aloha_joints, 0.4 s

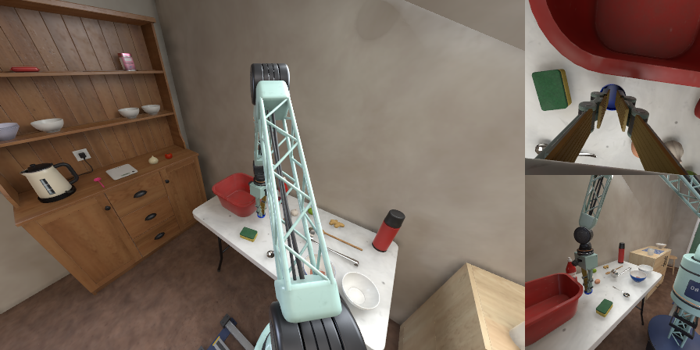R joints 45 51 108 0 21 -45, 561 -526 822, 0 0 -100, 0 -100 0, 22. Torso joints 181. Base. Camera 36 139 1633, 52 -67 -53, -79 -61 0
[0.781, 0.891, 1.878, 0.000, 0.369, -0.783, 0.13, 0.181, 0.000, 0.000, 0.000]

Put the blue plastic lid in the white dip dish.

[0.829, 0.826, 1.801, -0.016, 0.502, -0.817, 0.12, 0.181, 0.000, 0.000, 0.000]
